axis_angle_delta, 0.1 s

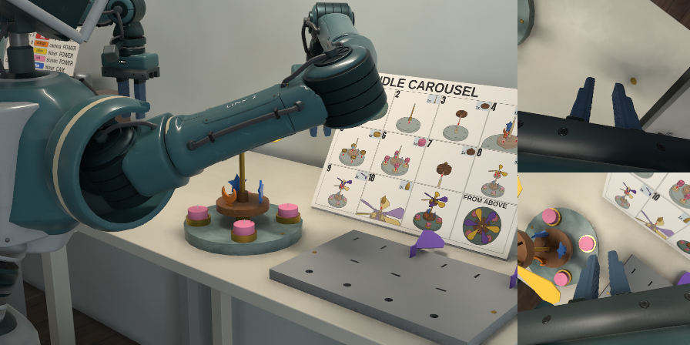R 487 -178 189, 24 32 -92, 80 -60 0, 14. L 360 226 176, 0 0 -100, -34 94 0, 25. Base. Camera -450 -1049 496, 64 71 -29, 74 -67 -1

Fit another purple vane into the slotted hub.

right position: 1.5 -5.5 -2.9; rotation: -0.05 0.03 -1.00 12.5
left position: 0.0 0.0 0.0
base: 0.0 0.0 0.0
